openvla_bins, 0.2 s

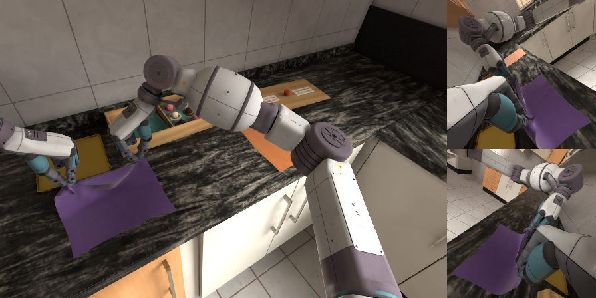R -251 18 722, -7 72 69, -84 32 -43, 0, tips 22 47 152, 25 65 154, 8 56 78. L -401 75 647, -8 71 70, -85 32 -42, 0, tips 21 -46 154, 25 -65 155, 9 -56 79. Base. Camera 662, 7 -72 -70

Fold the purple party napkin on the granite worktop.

128 128 129 128 128 128 0 128 128 128 128 128 128 128 128 128 127 128 128 128 128 128 1 128 128 128 128 128 128 128 128 128 128 128 128
